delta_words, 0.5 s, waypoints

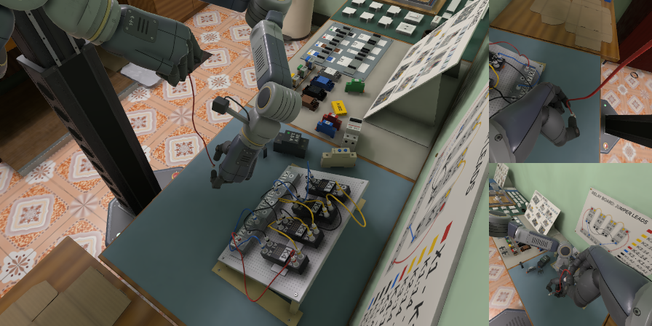R -120 329 433, 4 93 35, 100 0 -9, 0, tips 18 39 107, 19 50 108, 7 45 62, -10 43 56, -22 42 51. L -101 626 456, -54 70 45, 18 -43 88, 10, tips 17 -29 107, 18 -64 108, 6 -44 74, -10 -40 66, -22 -39 60. Base. Camera 734, -4 80 59, 100 5 0

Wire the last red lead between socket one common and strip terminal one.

R right 0t501510494i502491494m500499501r500500500l501499500 L left 2 down 3 away 1 tipaway 0 close 1t500500500i500500500m500500501r500500500l500500500 B500500500
